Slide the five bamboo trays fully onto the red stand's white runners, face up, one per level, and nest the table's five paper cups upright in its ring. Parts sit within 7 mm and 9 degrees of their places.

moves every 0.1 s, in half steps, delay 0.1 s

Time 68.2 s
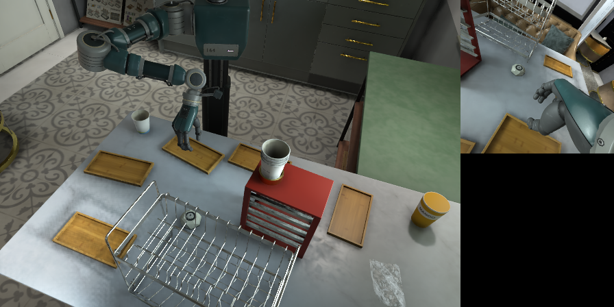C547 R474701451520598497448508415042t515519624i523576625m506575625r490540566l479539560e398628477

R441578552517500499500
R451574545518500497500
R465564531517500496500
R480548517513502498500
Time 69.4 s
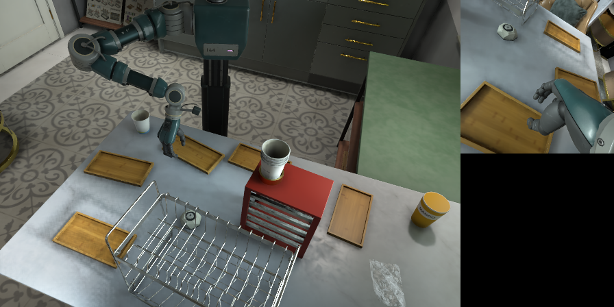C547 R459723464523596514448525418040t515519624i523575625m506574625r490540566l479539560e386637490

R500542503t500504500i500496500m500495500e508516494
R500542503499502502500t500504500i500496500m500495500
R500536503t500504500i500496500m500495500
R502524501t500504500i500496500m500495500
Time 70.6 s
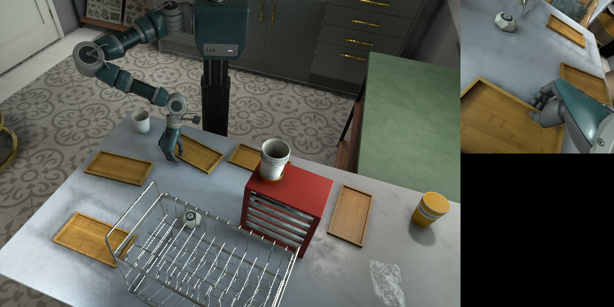C547 R459733464523597513447523419007t515535625i524559625m506556625r490540566l479539560e388642488

R503504505503500500500i500494499
Rt500509498i500497499m500497499l500500499
Rt502523491i498492496m499490496r500500498l500500498
Rt504535484i497486494m499485493r500500497l501500497
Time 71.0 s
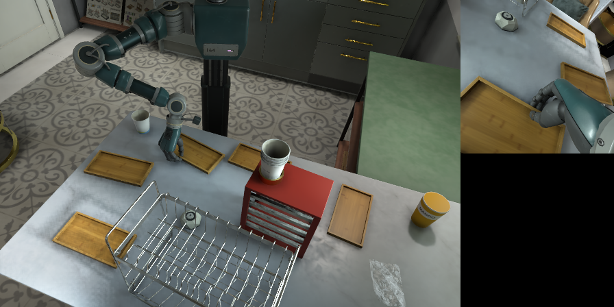C547 R459733464523596514447524419005t515535625i524554626m506555624r490540566l479539560e388642488

R502504504t505537481i496483492m499483491
Rr500500497l501501497
Rr500500497
Rl500500498
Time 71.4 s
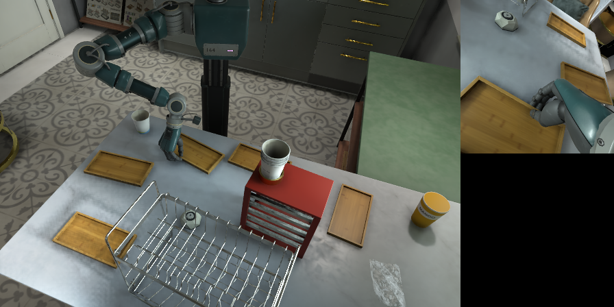C547 R459733464523596514447524419002t515537625i525553625m505554625r490540563l479539557e388642488

Rr500500497l500500498
Rl501498499
hold
hold
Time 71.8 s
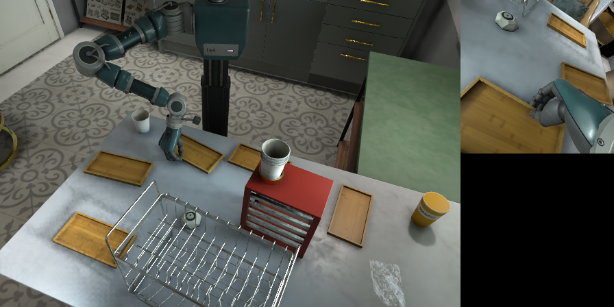C547 R459733464523596514447524419001t515537625i525553625m504554625r490540559l479539554e388642488

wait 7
R502486504
R502468504
R503446500
R503438500
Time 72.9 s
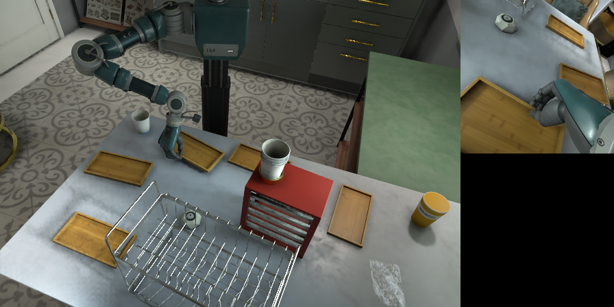C547 R459729464523596514447525419001t515537625i525553625m504554625r490540559l479538554e388641489

R502444501
R503460503
R503478503
hold
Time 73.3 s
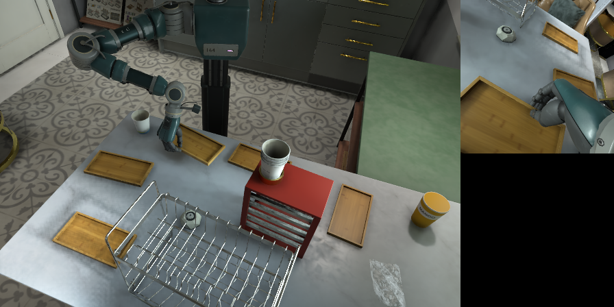C547 R459720464523596514447524419001t515537625i525553625m504554625r490540559l479538554e386636491

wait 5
R504498501
hold
hold
hold
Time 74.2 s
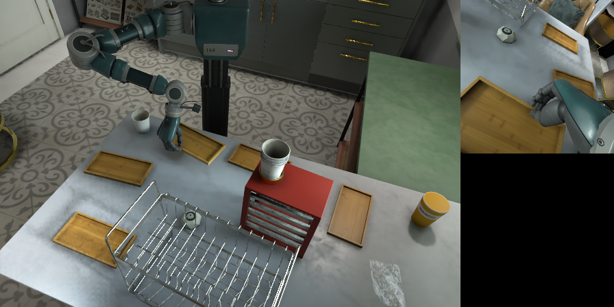C547 R459719464523596514447525419001t515537625i525553625m504554625r490540559l479538554e386636490

R507498485
R516498463500498500500
R525496434499496502500e525488468
R532496417499494502500e538488459
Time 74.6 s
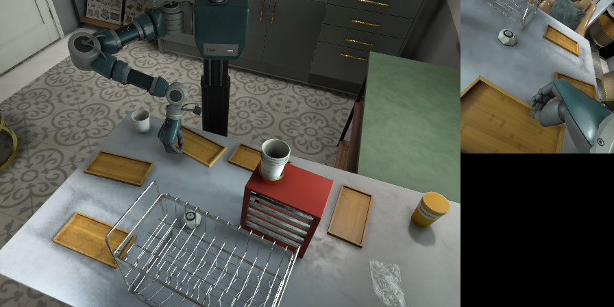C547 R461719459522596515448525418001t515537625i525553625m504554625r490540559l479538554e387635489

R539492404497492500500e544484456
R541490401498492499500
R541488398497492500500
R539494397499494502500
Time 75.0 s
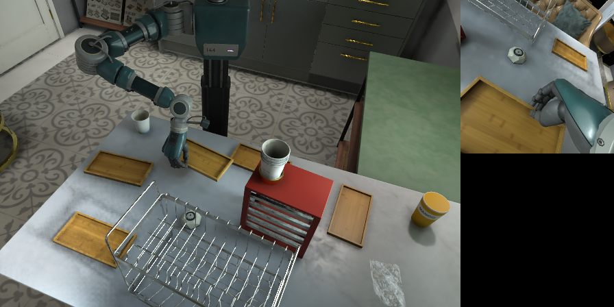C547 R468718440522597515452524416001t515537625i525553625m504554625r490540559l479538554e396633480

R538500395497494500500
R537504397498494499500
R534506405
R535506414497498500500
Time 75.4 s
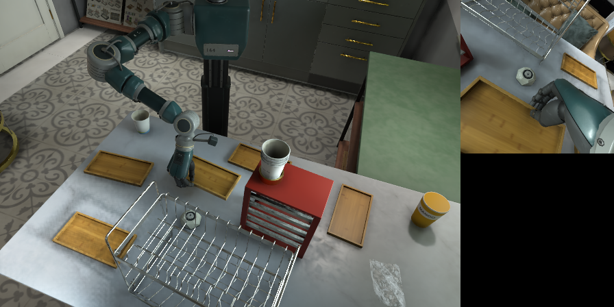C547 R475718419521597515456523413001t515537625i525553625m504554625r490540559l479538554e407633472

R534506437497498500500
R530502462
R519500484
hold
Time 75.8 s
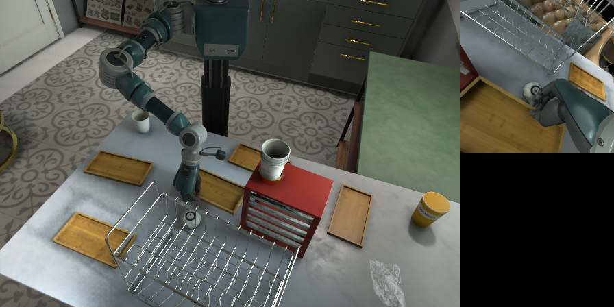C547 R482720407521597515457523413001t515537625i525553625m504554625r490540559l479538554e417635466

hold
hold
hold
R514498496500498500500
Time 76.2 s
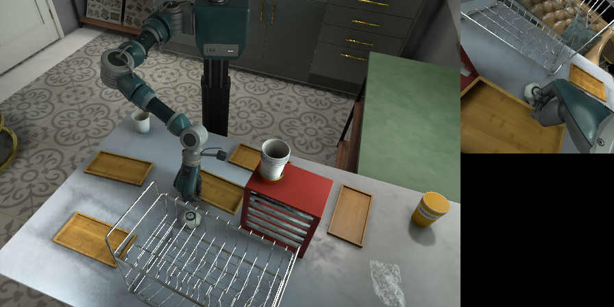C547 R482720406521597514457522413001t515537625i525553625m504554625r490540559l479538554e418636466

R525500490501498498500
R535500488
R536500486
R540494482
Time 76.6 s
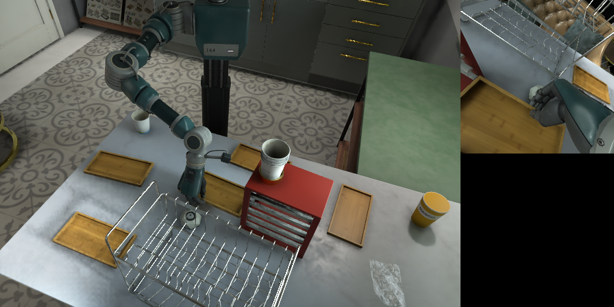C547 R486720404521597515458523412001t515537625i525553625m504554625r490540559l479538554e421636465

R542490479
R551494475
R558500473498500499500
R555502476495500493500
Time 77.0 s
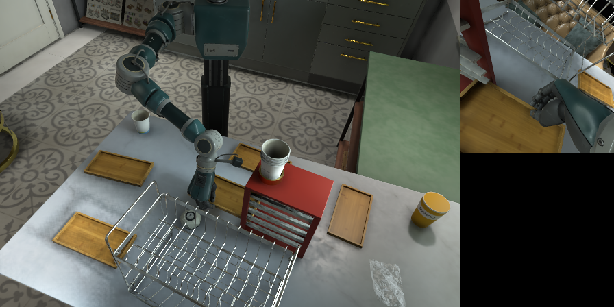C547 R495719399521597515458523412001t515537625i525553625m504554625r490540559l479538554e430637462

R547502480492500488500
R541502483489500480500
R544504480487500473500
R545506481485500468500
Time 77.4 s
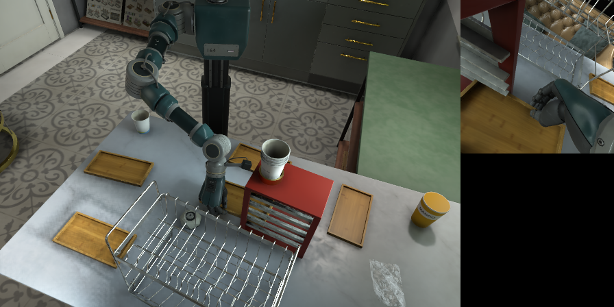C547 R505720394531595510460522411001t515537625i525553625m504554625r490540559l479538554e437640461

R545506481484500470500
R536506486487502475500
R525504490492502482500
R514500496495500490500
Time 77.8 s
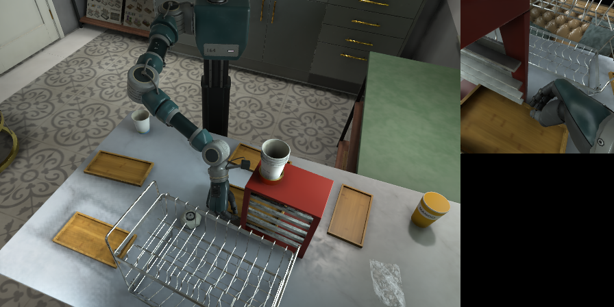C547 R513721390547588501463521409001t515537625i525553625m504553624r490540559l479538554e437646462

hold
hold
hold
hold
R500498503500500497500
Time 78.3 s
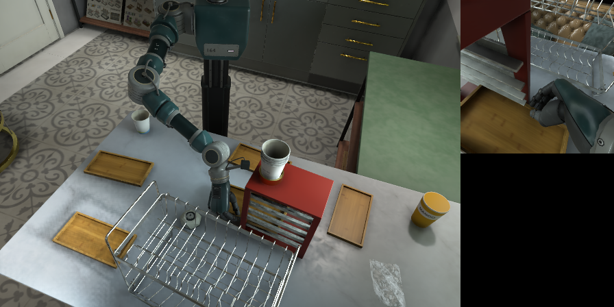C547 R514721390549587500464521409001t515537625i525553625m504553624r490540559l479538554e437647462

Rt502520493i497492497m501492496
R502498501500500500500t499500500i500499500m500499500
R503498503t500499500i500501500m500501500
Rt500499499i501502499m499502500
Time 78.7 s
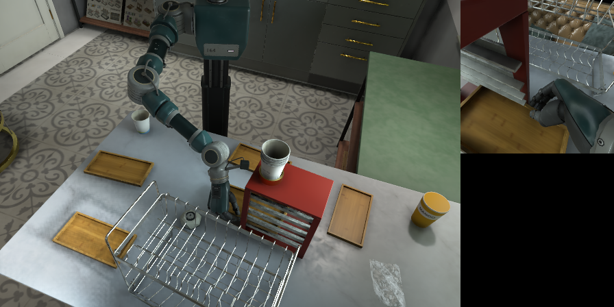C547 R514721389550587500464521409004t515535625i525554625m504553624r490540559l479538554e437647462

Rt500500499i500503500m499503500
R500500503t500499499i500503500m499503500
Rt500493500i500509501m500509501r500500502l500500502
Ri499508500m502509501
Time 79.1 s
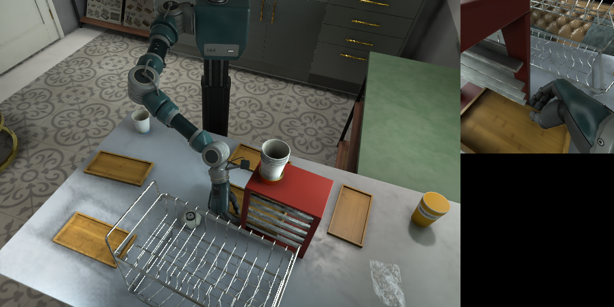C547 R514721390550587500464521409008t515533624i525557625m503556624r490540559l479538554e437647462

Rt500495500i499507500r500501504l500501504
Rt500499500m502503500r499501504
Rl500501503
Rr500500502
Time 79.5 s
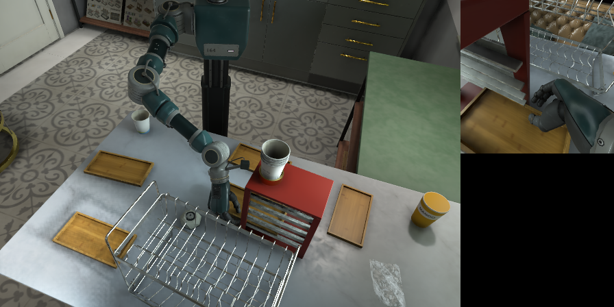C547 R514721390550587500464521409022t515528624i524565625m505565625r490541564l479539558e437647462

R499494504m501500500r500500502
R495484506496502502500
R480474517493504505500
R461468535489504506500
